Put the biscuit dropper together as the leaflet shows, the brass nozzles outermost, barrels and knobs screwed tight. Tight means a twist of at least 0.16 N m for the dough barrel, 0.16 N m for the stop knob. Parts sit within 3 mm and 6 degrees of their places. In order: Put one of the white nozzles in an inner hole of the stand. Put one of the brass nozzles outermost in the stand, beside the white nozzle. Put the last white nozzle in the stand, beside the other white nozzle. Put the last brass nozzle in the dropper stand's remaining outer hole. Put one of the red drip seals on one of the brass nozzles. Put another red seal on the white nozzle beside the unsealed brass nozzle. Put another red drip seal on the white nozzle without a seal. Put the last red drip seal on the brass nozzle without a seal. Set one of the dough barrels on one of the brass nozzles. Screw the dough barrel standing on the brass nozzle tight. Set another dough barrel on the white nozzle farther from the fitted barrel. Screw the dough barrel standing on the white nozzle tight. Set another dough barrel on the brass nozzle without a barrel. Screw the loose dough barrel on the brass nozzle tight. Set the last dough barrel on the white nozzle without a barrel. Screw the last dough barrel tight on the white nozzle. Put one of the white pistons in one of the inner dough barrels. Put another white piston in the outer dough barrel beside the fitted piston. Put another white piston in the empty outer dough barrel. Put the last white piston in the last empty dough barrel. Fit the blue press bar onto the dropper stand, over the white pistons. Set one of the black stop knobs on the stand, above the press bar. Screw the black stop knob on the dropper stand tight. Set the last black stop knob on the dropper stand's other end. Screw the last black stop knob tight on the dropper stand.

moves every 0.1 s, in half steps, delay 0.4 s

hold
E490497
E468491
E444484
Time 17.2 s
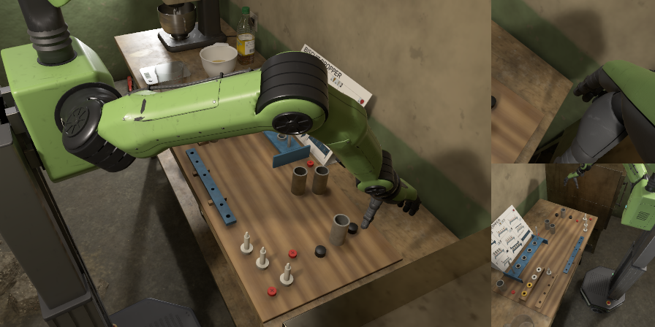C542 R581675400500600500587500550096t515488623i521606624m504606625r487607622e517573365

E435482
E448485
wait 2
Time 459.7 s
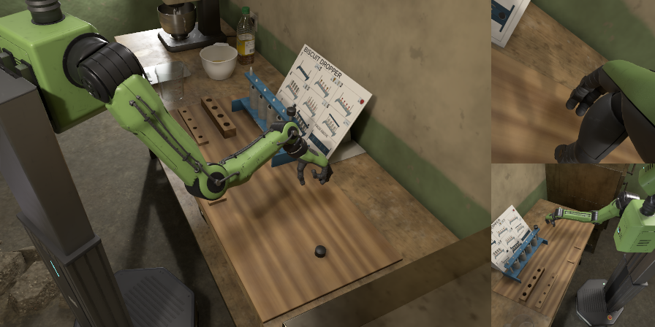C542 R557725472502599485599500512047t515516624i524578626m507578626r490540566e476677426

B500500442
B500500454
R502500502 B500500469
B500500486
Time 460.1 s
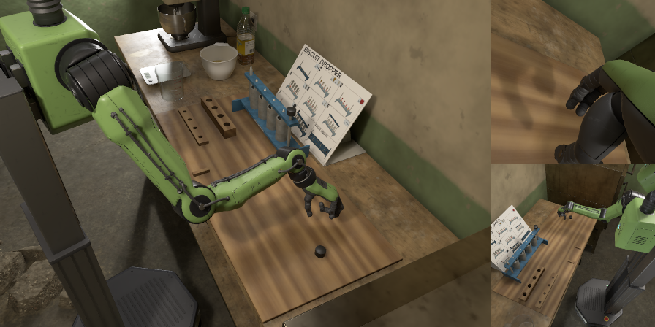C542 R558725441499599485600500494047t515516624i524578626m507578626r490540566e471677413

R501498504
hold
hold
hold
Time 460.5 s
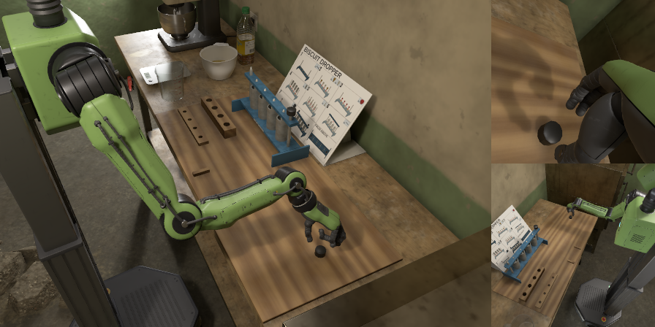C542 R555725420498599486598500481047t515516624i524578626m507578626r490540566e464677401

hold
R502516500500498500500
R504532501500494500500
R502540500500492500500
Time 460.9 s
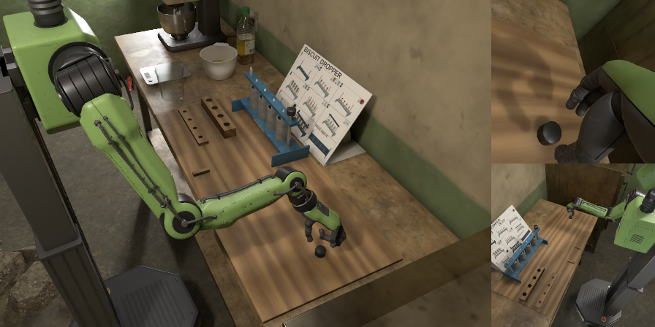C542 R555725421497599486598500482047t515516624i524578626m507578626r490540566e464677401

R500540500500494500500
R498536500500494500500
R500528500
R500516500500498500500
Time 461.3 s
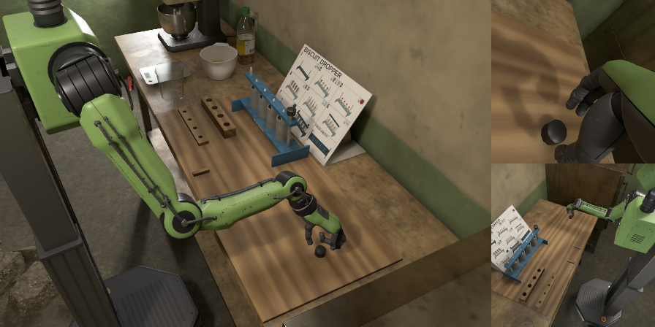C542 R556729421498599486599500484047t515516624i524578626m507578626r490540566e464678402

hold
hold
Rt500504501i500495500m499495500
Rt500512501i500487500m499487500
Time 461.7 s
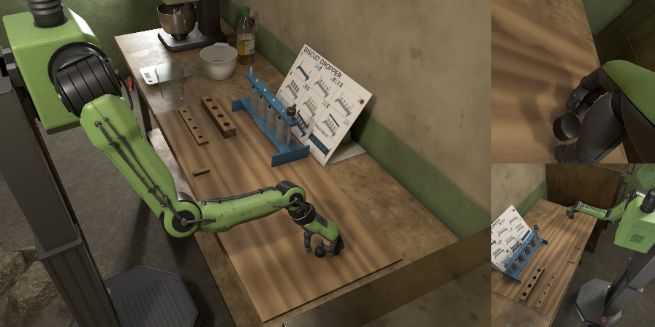C542 R556737421498599486599500488047t515516624i524578626m507578626r490540566e463678404

Rt500512500
Rt501504499i499497499m500497499
Rt501510497i499495498m500495498r500500498
Rt501517495i499491498m500492497r500500497
R498496500t501520495i499489498m500490497r500500497
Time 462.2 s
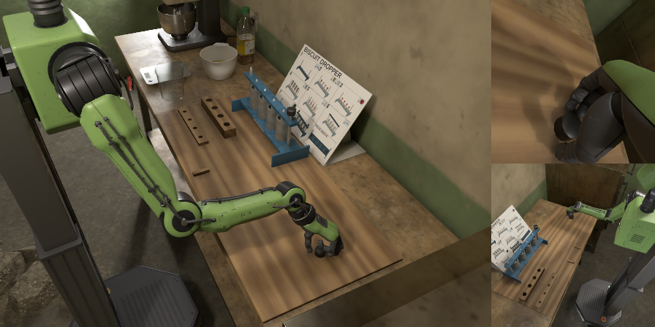C542 R556736421498599486599500488037t515520625i524573626m506572626r490540566e463678404

R500478498500504500500r500500497
R501458494500510500500m500491497r500500497
R503438482500520498500t502517495r500500497
R506424466500530500500t502515496i499492498m500492497r500500497
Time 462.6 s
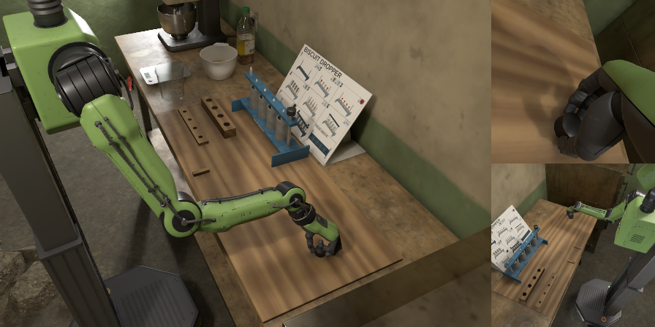C542 R556736421498599486599500488025t515527624i524567625m506566625r490540564e463678404

R508412453500540500500t502513497m500493498r500501497
R509404443500548500500t502512497i499493498
R510404439500552500500m500494498r500501498
R510406437500554502500t501511497i499494498r500501498
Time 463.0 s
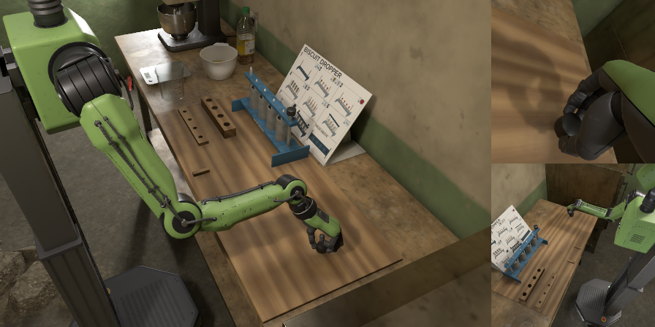C542 R556728419498599486598500480024t514527624i524566626m506566625r490540560e464677401

R510408437500552502500
R508412437500550502500r500501499
R508420439500542502500t501513497
R507426444498534500500t502514497i498493499m499494498
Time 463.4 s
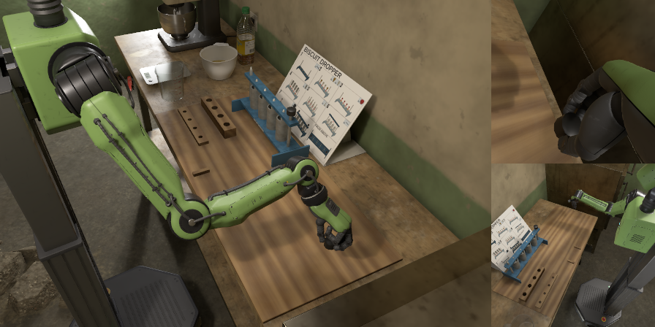C542 R558707406493599488583499445025t515527624i524566625m506566625r490542557e474668396

R504436452498528500500
R503448460500520500500i499493498
R502472476500510502500t501513497
R499490492t501512497
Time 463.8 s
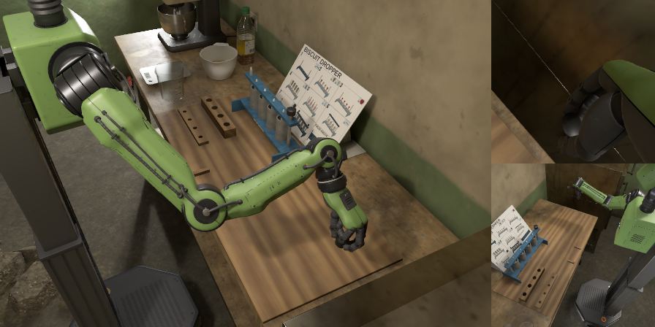C542 R560689393489599491560500420025t515526624i524566625m506566625r490543556e483658394

Rt501511497i499494498
hold
R498500500t501512497
Rt501514497i499493499
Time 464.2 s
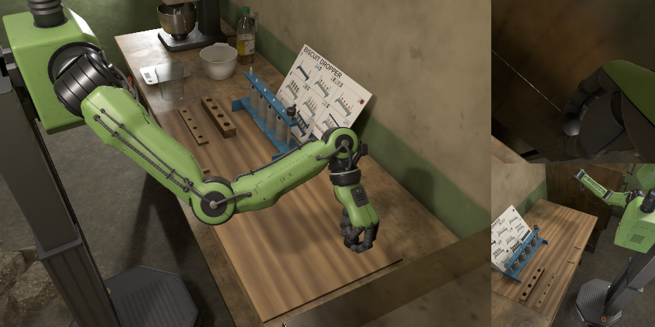C542 R561680387487599493550500413024t515527624i524566625m505566625r490543555e486654392

Rt502515496
R498500498m500493497
Rt501513497
Rt501512497m500494498
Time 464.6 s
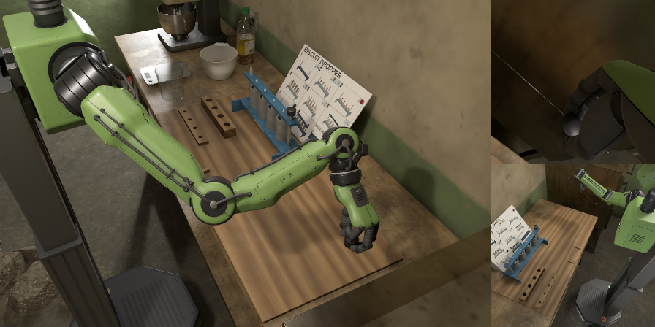C542 R561680387487599492550500413025t515526624i524566625m505566625r490543555e486654392

R500498502500500498500
Rt501511497i499494498m501495498
R500500500 B500500501
B500500507
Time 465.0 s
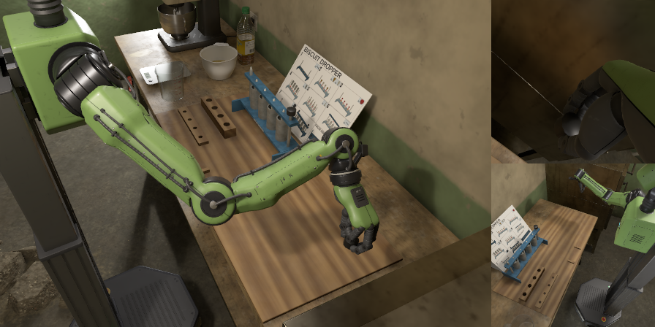C542 R560680386487599492550500413024t515527624i524566626m505566625r490543555e486654392

Rt501512497 B500500515
Rt501514496i498493498m499494498 B500500524
R499500504t501515496 B500500531
Rt502515496m500493498 B500500538
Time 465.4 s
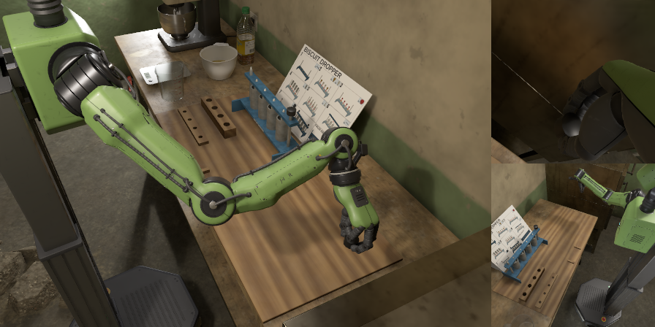C542 R561680387488599492550499413025t515526624i524566625m507566625r490543555e486654393

Rt502515496i499492498 B500500545
R499498502t502516496 B500500552
B500500559
B500500564
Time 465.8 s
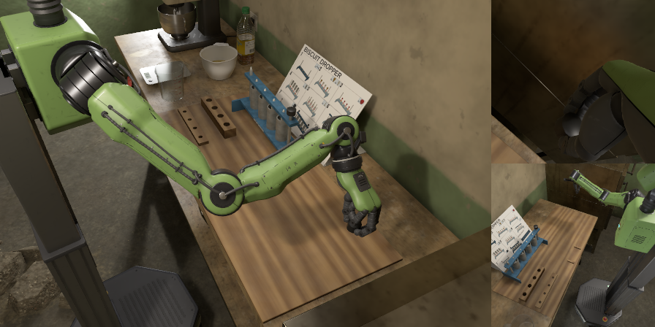C542 R565680400489599491556499417024t514527624i524566625m506566625r490543555e489654398

Rt502515496 B500500568
R499500502 B500500573
Rt502514497 B500500577
B500500580
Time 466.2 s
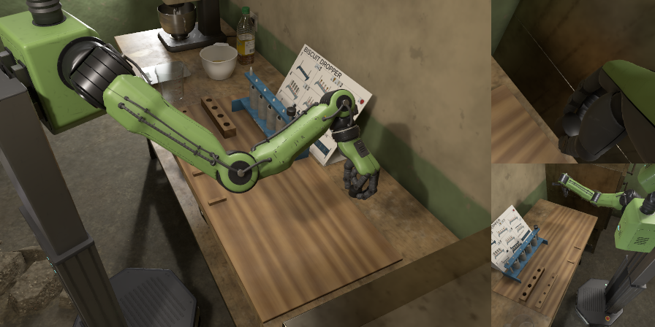C542 R572680430490599490569499428024t515527624i524566625m506566625r490543555e497654415

R498498503 B500500581
B500500583
Rt502513497i499494499m499494498 B500500584
Rt501512497 B500500584
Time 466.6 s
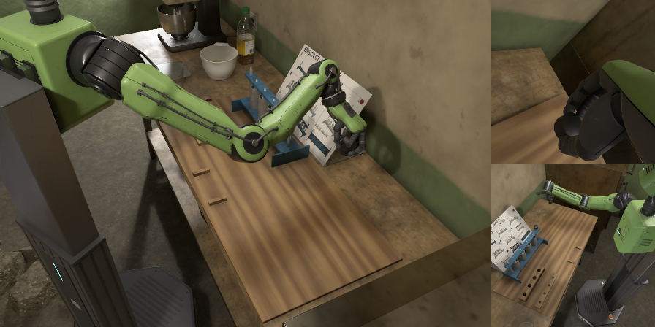C542 R572680477493599488585500447025t515526624i524566625m506566625r490543555e503654446

Rt501511497m500495498 B500500583
Ri499494498 B500500582
Rt501510498 B500500579
B500500576
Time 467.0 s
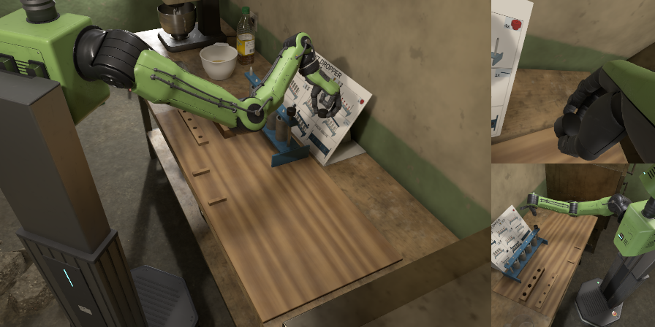C542 R560680523496599486595500470025t515527624i524567626m506566625r490543555e501654475

Rt501512497 B500500572
Rt501514497m500494498 B500500568
R500500500i499494499 B500500563
B500500557
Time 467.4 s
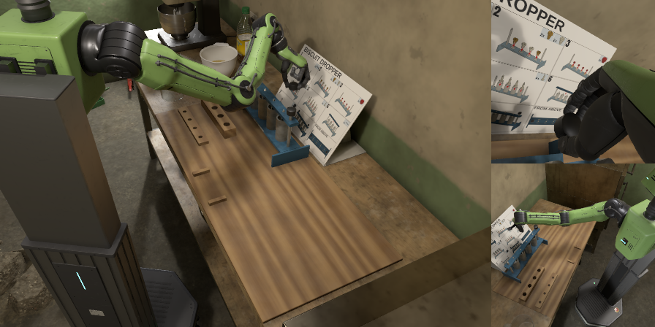C542 R539680562500599486600500493025t515526624i524566625m506566625r490543555e493654502

B500500550
R501498498t501511497m500495498 B500500544
Rt501510497i499494498 B500500537
B500500529
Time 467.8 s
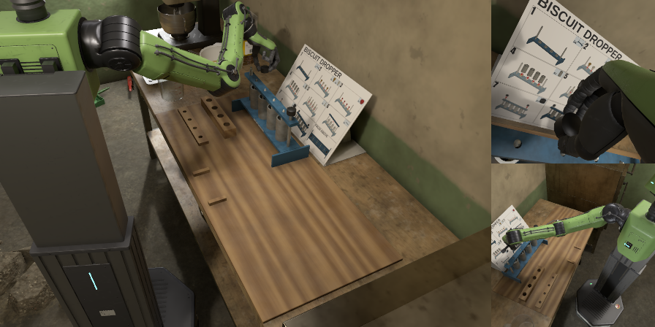C542 R518680586502599486599499511025t515527624i524566625m506566625r490543555e485654517

R500500500t501510498 B500500521
Rt502513497i499494498m500494498 B500500514
R502500500t502516496i499492498m500493498
hold
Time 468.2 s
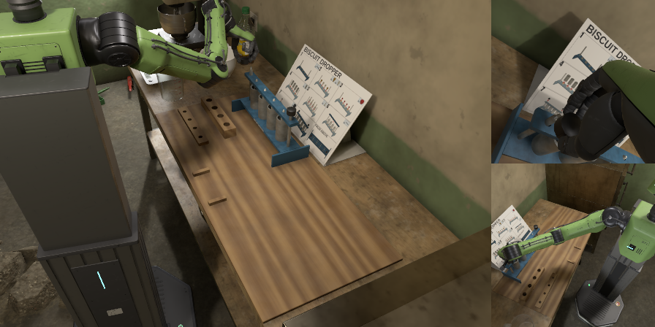C542 R499680602504599486597499524025t515526624i524566625m506566625r490543555e474654531

hold
Ri498493498
hold
Rt502514496
